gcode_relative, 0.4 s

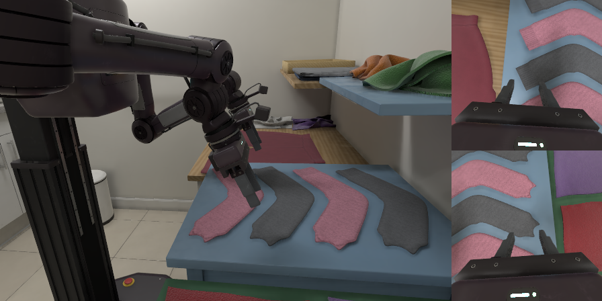R 471 -165 242, 42 0 -91, 0 -100 0, 52. L 471 165 241, 42 0 -91, 0 -100 0, 52. Base. Camera 490 -664 510, -14 93 -33, 99 13 -4

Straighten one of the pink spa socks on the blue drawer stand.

T1 G91 G1 X85.6 Y10.6 Z-12.8
T2 G91 G1 X84.0 Y-13.6 Z-12.8 A0.0 B0.0 C0.0 S52.8
